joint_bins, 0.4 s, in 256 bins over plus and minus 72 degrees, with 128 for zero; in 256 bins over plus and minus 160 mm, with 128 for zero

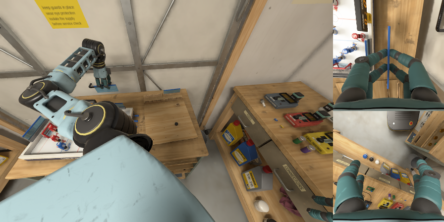R joints -19 134 35 127 -51 73 142, 357 -201 290, 0 0 -100, 0 100 0, 112, tips 19 -66 131, 19 66 131, -19 66 131, -19 -66 131. L joints 106 123 -94 81 -110 100 15, 126 727 181, -14 9 -99, 51 86 1, 0, tips 19 7 130, 19 -7 131, -19 -7 130, -19 6 131. Torso joints 768. Base. Head 53 50. Camera 97 64 604, 38 52 -77, 80 -60 0

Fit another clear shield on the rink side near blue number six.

128 128 128 128 128 128 128 255 128 128 128 128 128 128 128 128 128 128 128 128 121 138 142 108 124 125 93 0 128 128 128 128 128 128 128 128 128 128 128 128 128 128 128 128 128 128
